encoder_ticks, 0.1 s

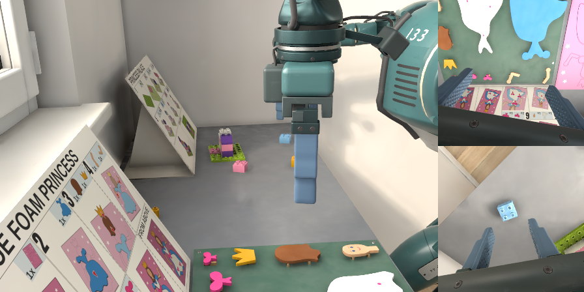R joints 106 90 -111 100 89 -85 25, 369 -504 94, 0 0 -100, 25 97 0, 52. L joints 24 115 -6 124 120 -93 29, 287 383 269, 0 0 -100, 0 100 0, 110. Torso joints 264. Base. Camera 281 865 461, 20 -93 -32, -98 -19 -4
3251,3069,789,3189,3062,1081,2336,52,2323,3354,1978,3464,3410,994,2373,110,264,0,0,2048

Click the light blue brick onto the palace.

3210,3073,767,3184,3050,1138,2243,52,2323,3354,1978,3465,3410,994,2373,110,264,0,0,2048
